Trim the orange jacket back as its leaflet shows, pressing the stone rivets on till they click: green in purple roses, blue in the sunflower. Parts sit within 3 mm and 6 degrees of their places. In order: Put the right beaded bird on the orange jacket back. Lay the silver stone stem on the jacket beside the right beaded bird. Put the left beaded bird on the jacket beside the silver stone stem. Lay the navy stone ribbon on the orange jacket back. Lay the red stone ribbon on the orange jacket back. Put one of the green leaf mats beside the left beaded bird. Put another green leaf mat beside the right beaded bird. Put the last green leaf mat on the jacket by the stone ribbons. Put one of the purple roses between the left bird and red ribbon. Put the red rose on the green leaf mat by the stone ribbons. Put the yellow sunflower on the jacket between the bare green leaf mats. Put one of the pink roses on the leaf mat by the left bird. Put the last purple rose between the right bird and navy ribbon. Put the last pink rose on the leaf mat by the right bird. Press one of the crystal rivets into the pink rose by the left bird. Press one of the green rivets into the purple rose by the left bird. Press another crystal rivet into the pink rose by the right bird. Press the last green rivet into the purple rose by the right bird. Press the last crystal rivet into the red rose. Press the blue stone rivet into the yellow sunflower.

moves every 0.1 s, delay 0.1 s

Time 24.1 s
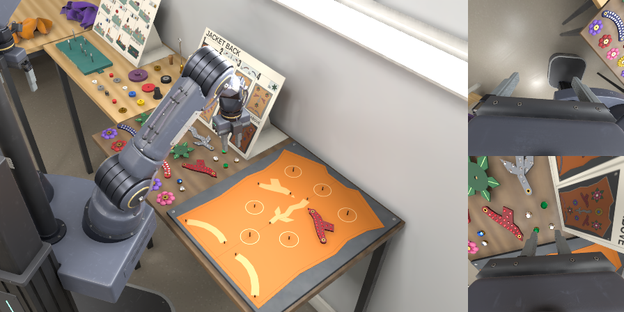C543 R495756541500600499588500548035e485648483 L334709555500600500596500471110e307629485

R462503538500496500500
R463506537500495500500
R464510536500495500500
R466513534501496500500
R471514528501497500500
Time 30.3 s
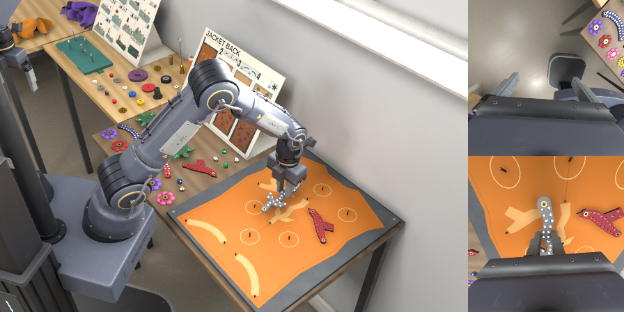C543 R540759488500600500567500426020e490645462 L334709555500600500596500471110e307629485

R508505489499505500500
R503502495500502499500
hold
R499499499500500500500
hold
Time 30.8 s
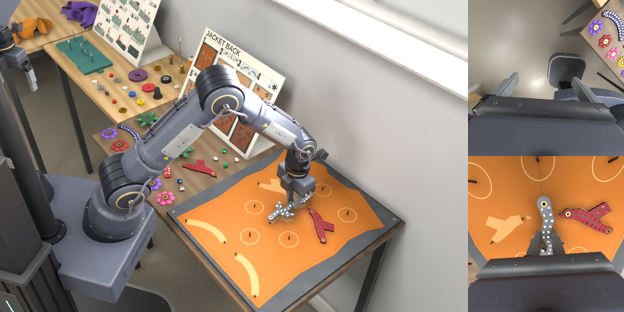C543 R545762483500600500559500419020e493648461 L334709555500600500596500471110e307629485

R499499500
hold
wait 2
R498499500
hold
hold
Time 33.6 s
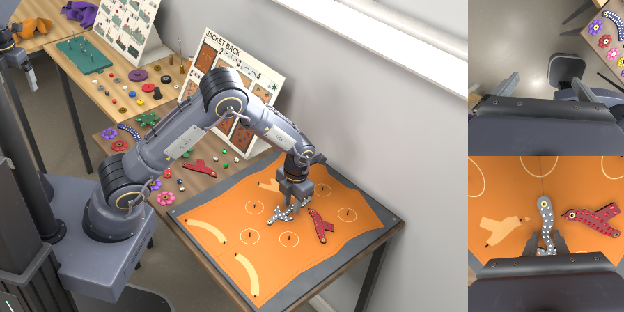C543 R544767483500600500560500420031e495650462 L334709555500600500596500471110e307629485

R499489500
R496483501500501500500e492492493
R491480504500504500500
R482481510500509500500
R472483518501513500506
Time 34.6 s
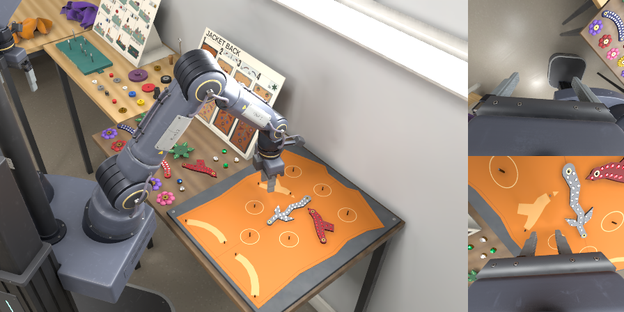C543 R524756496500600500530500405037e482639463 L334709555500600500596500471110e307630485

R462499524500519501500
R462500524500519500500
R460500525501519500500
R461502525501519500500
R462506524500519500500
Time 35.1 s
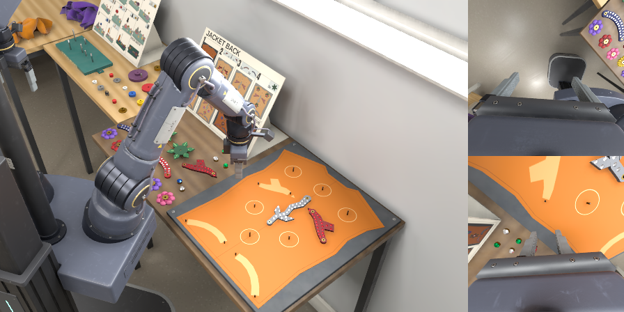C543 R501756511500600500491500400037e474636471 L334709556500600500596500471110e307630485

R461511525500519500500
R465513523500518500500
R471513518500515501500
R478512513501511500500
R488508507501506500500
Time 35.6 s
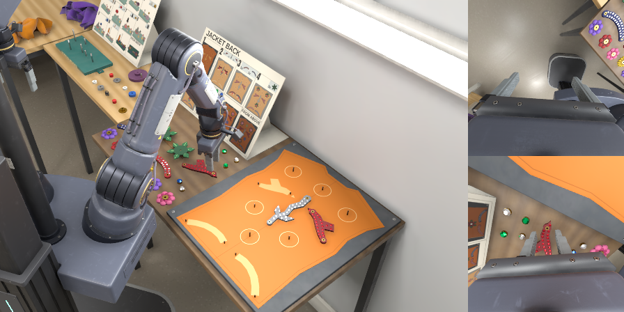C543 R482763524500600499459500409037e468638485 L334709556500600500596500471110e307630485

R496503502
R499501500
hold
hold
hold
hold
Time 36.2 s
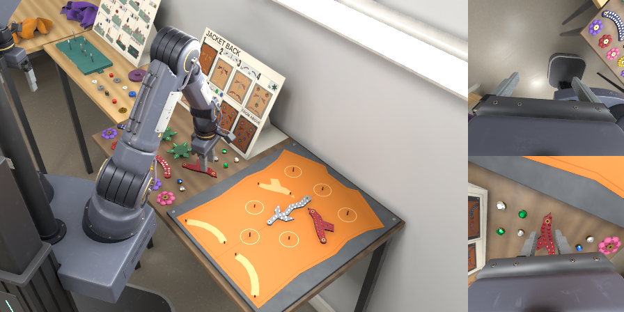C543 R480764525500600500456500410037e468639487 L334709555500600500596500471110e307630485

hold
R501499499
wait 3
R500504499
R500509499
R500511499
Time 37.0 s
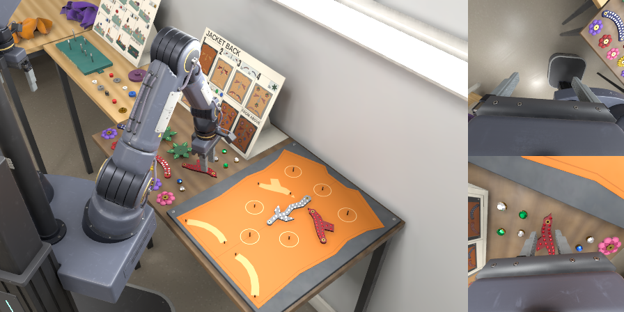C543 R480765525500600500457500410037e468639487 L334709555500600500596500471110e307630485

R500511499
R500508499
R500505499
hold
hold
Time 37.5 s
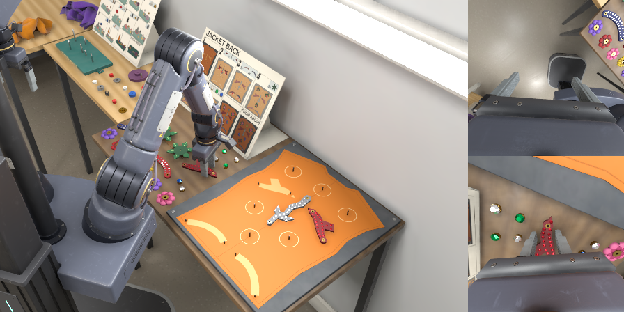C543 R481770525500600500457500410037e470642491 L334709555500600500596500471110e307630485

R500500499500500500463
hold
hold
R499499500
hold
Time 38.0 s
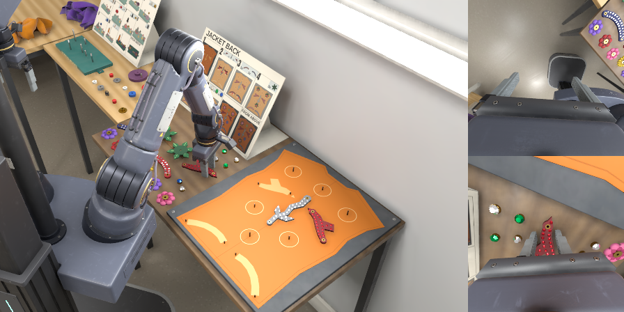C543 R480771525500600500457500410025e470642491 L334709555500600500596500471110e307630485

hold
hold
hold
R500493499
R501486499
R504478497
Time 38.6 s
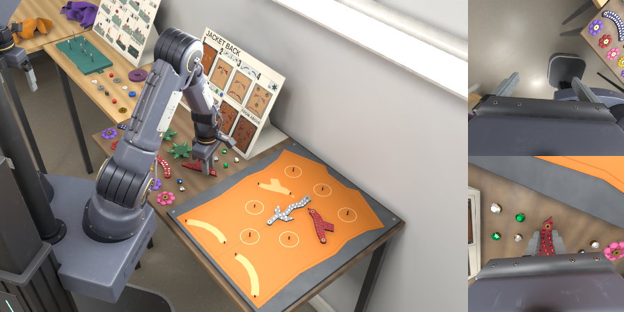C543 R481769525500600500457500410024e469641491 L334709556500600500596500471110e307630485

R510474495
R522475490
R535479485
R543487481
R547495480
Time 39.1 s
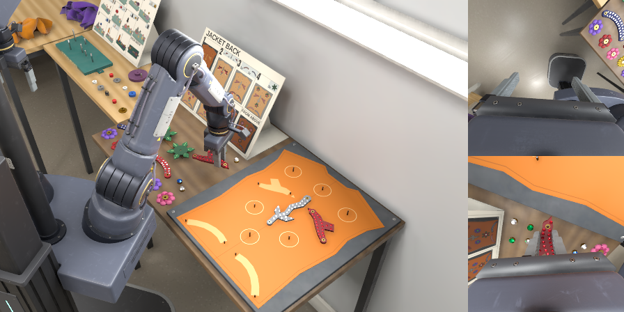C543 R495756519500600500456500410024e472636476 L334709555500600500596500471110e307630485

R548499480
R548500479
R548502479e520510494
R549504479
R547507480
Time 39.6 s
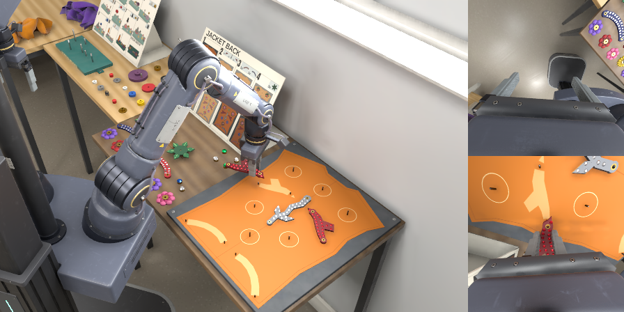C543 R522757508499600500456500410024e482641473 L334709555500600500596500471110e307629485

R544509481
R536509484
R526508488
R514505494
R505502497
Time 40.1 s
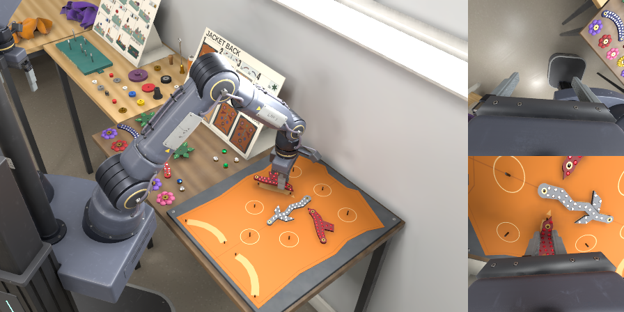C543 R540762501500600500456500410024e491649473 L334709555500600500596500471110e307629485

R500500499
hold
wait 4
R498499500
hold
hold
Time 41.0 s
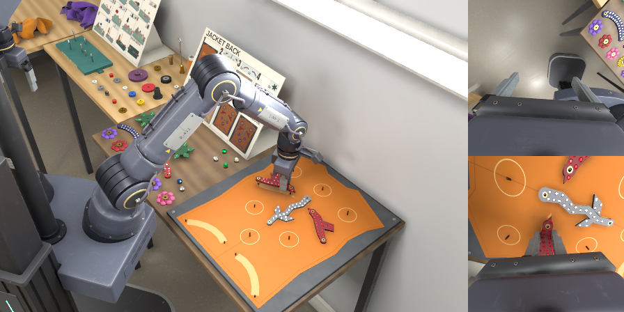C543 R540762501500600500456500410024e491649474 L334709555500600500596500471110e307629485

R500499499
hold
R500502499
R500506499500501500500
R500507499
R500506499
R499505499
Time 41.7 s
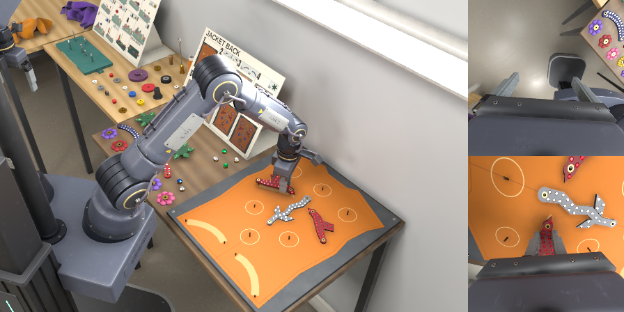C543 R540765501500600500456500410024e492650475 L334709555500600500596500471110e307629485

R499504499
R499504499
R499503500
hold
hold
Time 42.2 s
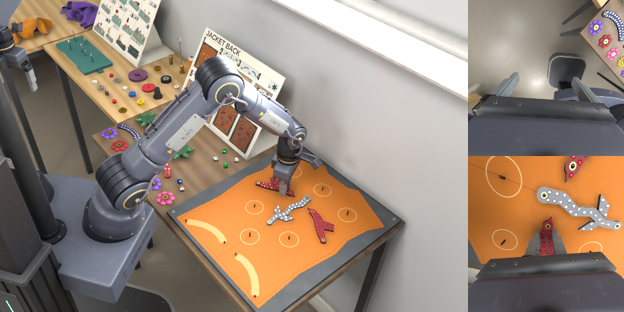C543 R540767501500600500456500410024e493651475 L334709555500600500596500471110e307629485

hold
R500499499500500499511
hold
hold
R499500499
hold
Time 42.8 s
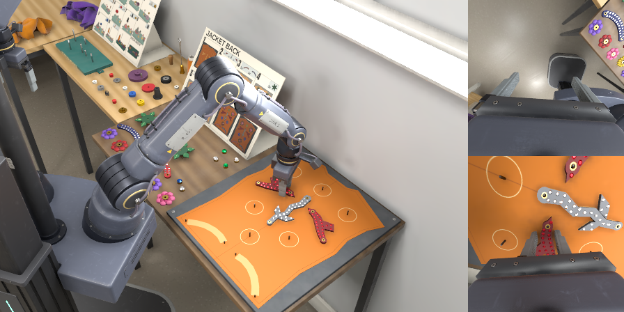C543 R540767500500600500456500410035e493651475 L334709555500600500596500471110e307629485

hold
hold
R500494500
R499489500
R497483501500498500500
R493479503500496500500
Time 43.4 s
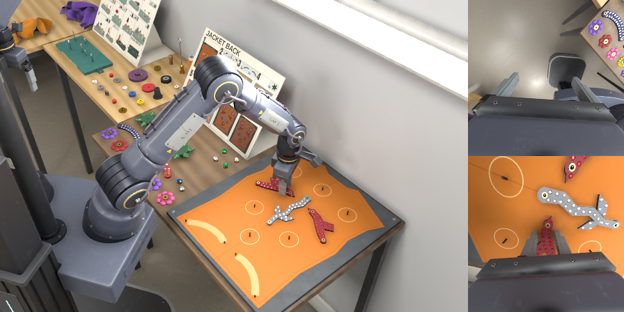C543 R540765501501600500456500410035e492650475 L334709555500600500596500471110e307629485

R485479507500491500500
R477484511500486500497
R471490515500484500500
R469495517500482501500
R468498518500481501500
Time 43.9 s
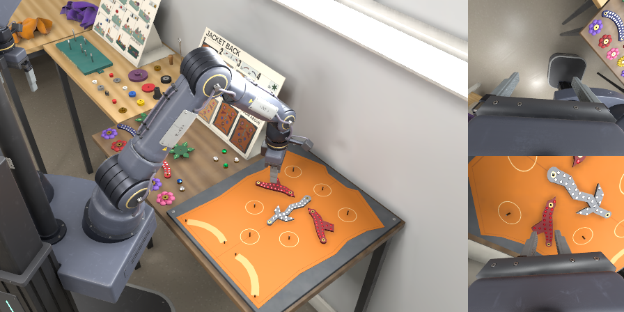C543 R529756507501600500478500403035e484642472 L334709555500600500596500471110e307629485

R469499517500481500500
R468500517500481500500
R469500516500482500500
R469499517500482500500
R469499517500482500500
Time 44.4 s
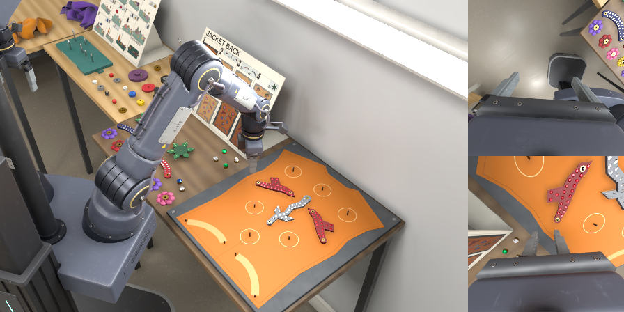C543 R512756516501600500514500401032e479640474 L334709555500600500596500471110e307629485

R468499517500481500500
R469499517500481500500
R468499518500481501500
R469500517500482501500e498501506
R468500517501481500500
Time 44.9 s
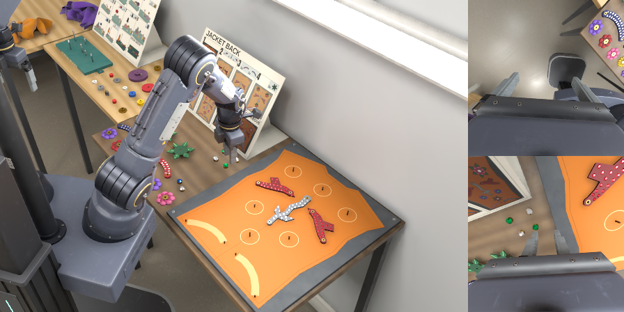C543 R496756525500600500545500411032e477639477 L334709555500600500596500471110e307629485

R469500516500481500500
R468499517500481500500
R469499518500481500500
R468499517500481500500
R469499517500482500500
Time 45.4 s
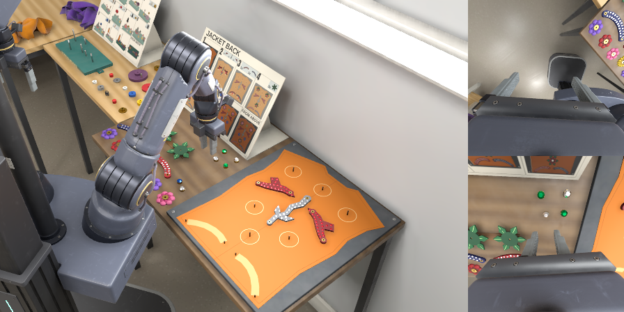C543 R477756536501600500576499435032e473640484 L334709555500600500596500471110e307629485

R469500517500482500500
R469500517500481501500
R469499516500481501500
R469499517501481500500
R469500517501482500500
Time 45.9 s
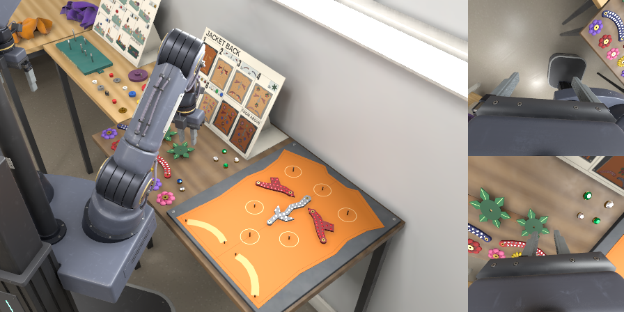C543 R460756546500600500594500466032e470642492 L334709556500600500596500471110e307629485

R468499517500481500500
R469499517500481500500
R469500517500481500500
R469500517500481500500
R469499517500481500500
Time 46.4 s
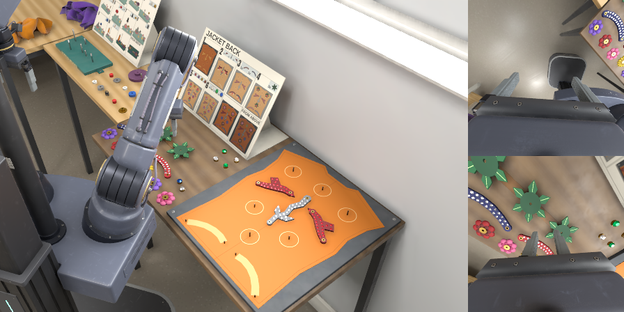C543 R445756555500600500600500498032e465645500 L334709555500600500596500471110e307629485

R469499517501482500500e493511518
R469500517501481500500e492513518
R470503516500481500500
R469506517500482501500
R470510517500482501500
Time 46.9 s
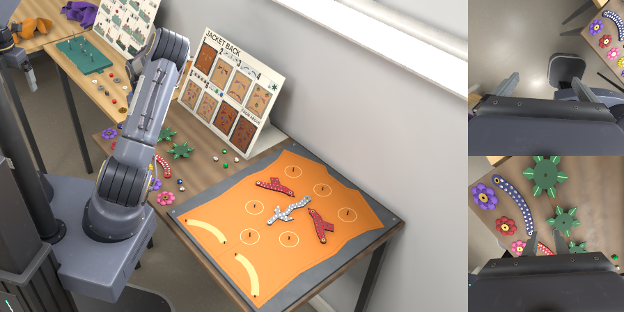C543 R426757565501600500593499537032e458654512 L334709556500600500596500471110e307630485

R472514516500482500500
R478513512501486500500
R483511508501490500500
R491508504501495500500
R497504501
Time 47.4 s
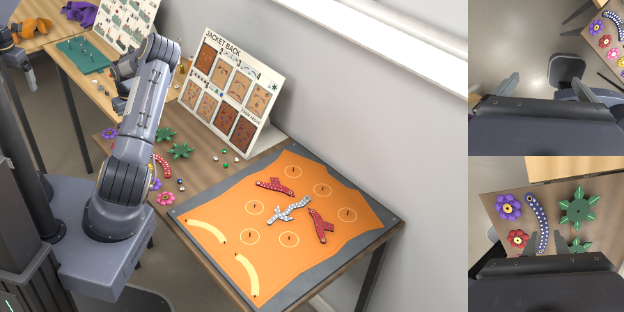C543 R413764573501600500580500560032e452661521 L334709556500600500596500471110e306630485

R500501500500500500500
hold
hold
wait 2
R501499498
R502499498
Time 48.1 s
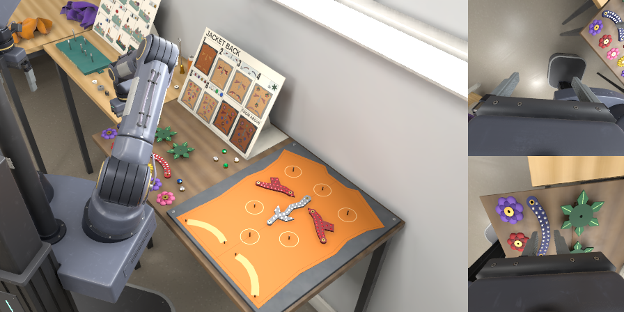C543 R413765573501600500580500561032e451662521 L334709556500600500596500471110e306630485

hold
hold
hold
R501504498
R501509498500499500500
R500511498
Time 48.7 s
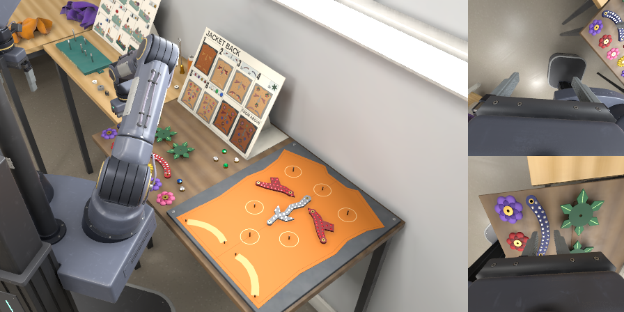C543 R413766573501600500580500561032e452663521 L334709556500600500596500471110e307630485

R500511499
R500508499
R501505499
hold
hold
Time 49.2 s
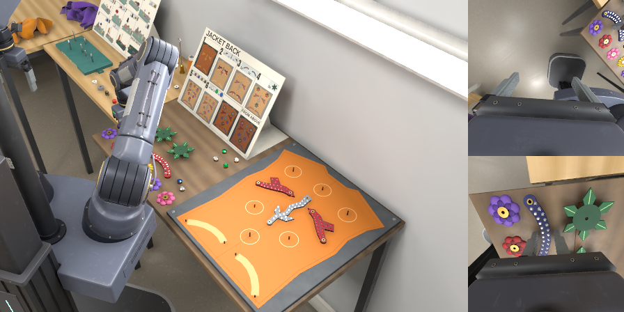C543 R413771573501600500579500561032e451665523 L334709556500600500596500471110e306630485

R500499499500500501468
hold
hold
hold
hold
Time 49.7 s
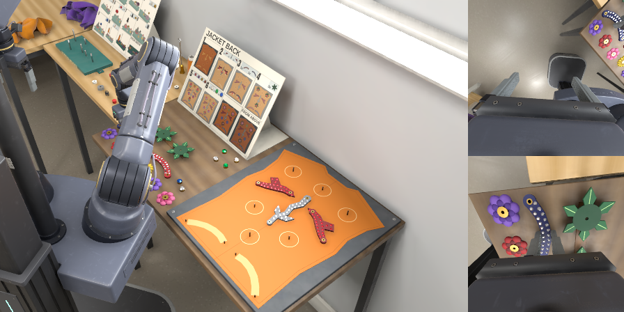C543 R413771573500600500579500561019e452665523 L334709556500600500596500471110e306630485

hold
R500493499
R501486498
R503479495
R507474490500501500500
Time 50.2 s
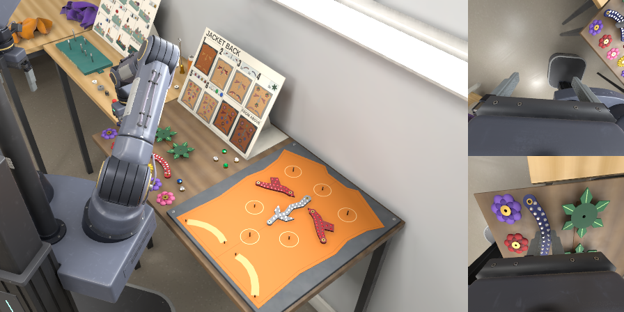C543 R414767572500600500579500561019e452663522 L334709556500600500596500471110e306630485

R515473478
R523477466500502500500
R528487459500503500500
R531495454500503500500
R532499453500503500500
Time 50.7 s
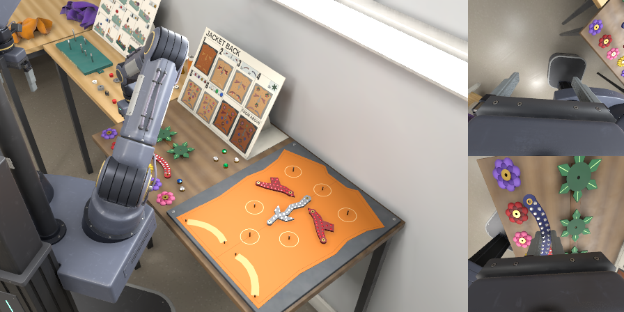C543 R426756554500600501582500558019e462648505 L334709555500600500596500471110e307630485

R532499453499503500500e521484466
R532499453499503500500e519485466
R531500454e515485464
R531500454500502500500e511486462
R531500453499503500500e509487460
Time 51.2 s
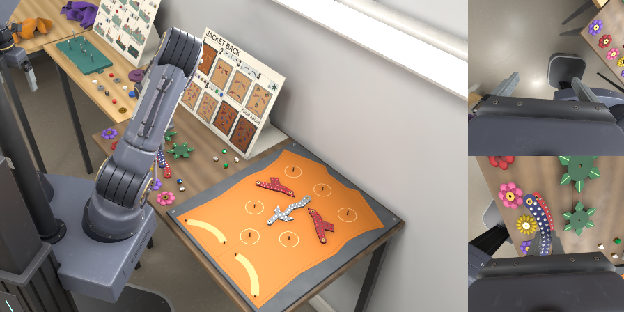C543 R443756529500600501584500554019e471639484 L334709555500600500596500471110e307629485

R531499453499503500500e507488459
R531499454500503499500
R531500455500503499500
R531500454500503500500
R531499453499503500500
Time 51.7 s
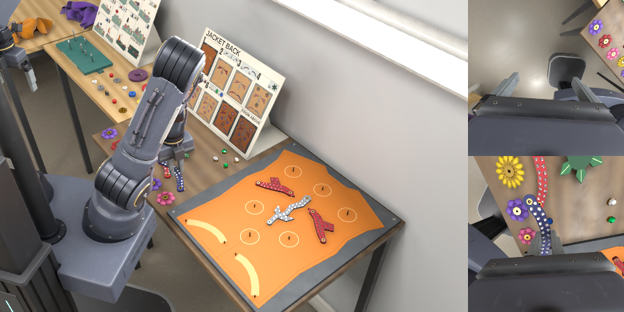C543 R461756504500600501587500549019e472633461 L334709556500600500596500471110e307629485

R530499454499503500500
R531500454
R531500455500502499500
R531499454500503499500
R530499455499503499500
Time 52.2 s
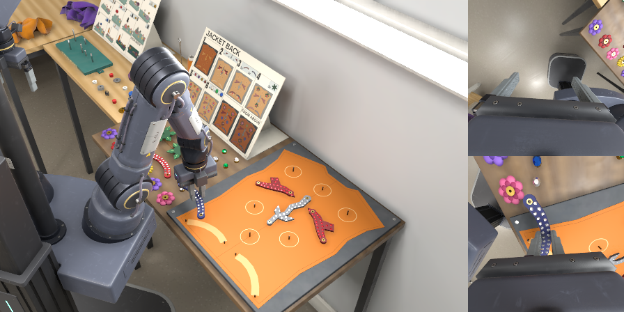C543 R478756479499600501590500544019e463629445 L334709555500600500596500471110e307629485

R532499454499503500500
R532499454499502500500
R531500455499502499500
R532500454500503499500
R531502455500503500500
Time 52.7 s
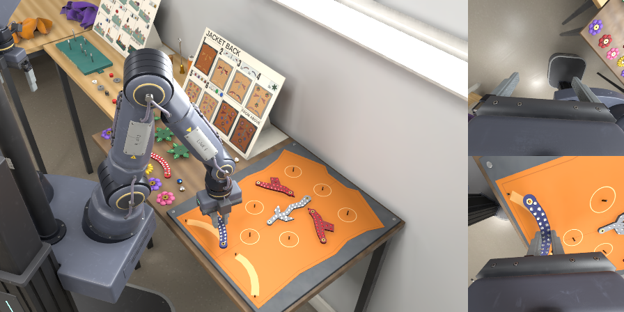C543 R495756454500600501592500539019e461628443 L334709555500600500596500471110e307629485

R532505454499502500500
R531508456499502500500
R529510457500502500500
R523510465500502499500
R516508475
